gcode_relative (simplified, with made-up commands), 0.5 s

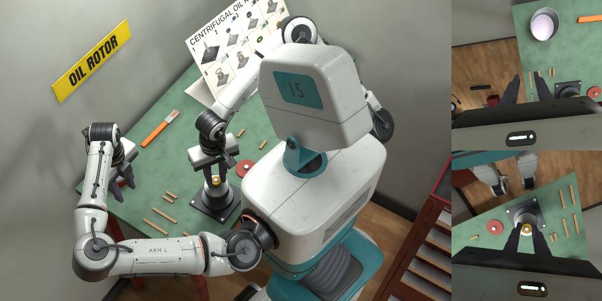R 309 74 963, 0 0 -100, 33 94 0, 29. L 440 291 1005, 0 0 -100, 21 -98 0, 39. Base. Camera -324 577 2276, 43 -37 -82, -69 -72 -4

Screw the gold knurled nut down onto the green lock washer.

T1 G91 G1 X0.3 Y-0.2 Z-0.1 A0.1 B0.0 C-30.6 S0.4
